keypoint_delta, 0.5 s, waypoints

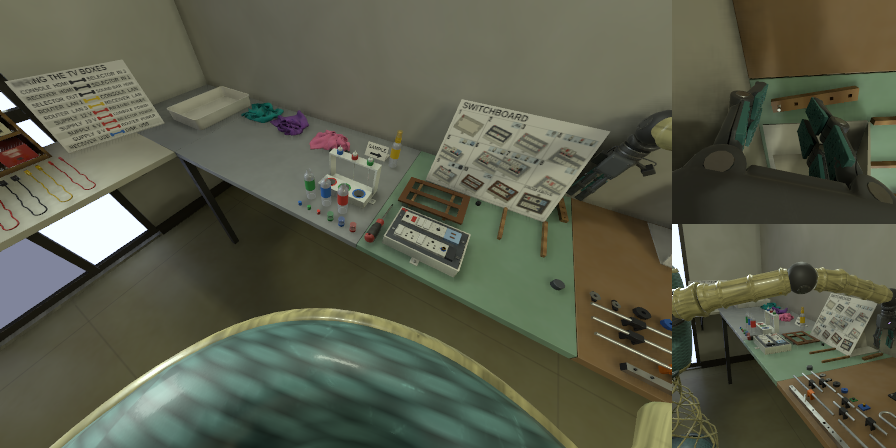R 853 530 588, -6 100 6, -79 -1 -61, 50. Base. Camera 602, 0 77 63, 100 0 0

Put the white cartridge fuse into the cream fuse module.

R499526502502498501502500501 B500500500
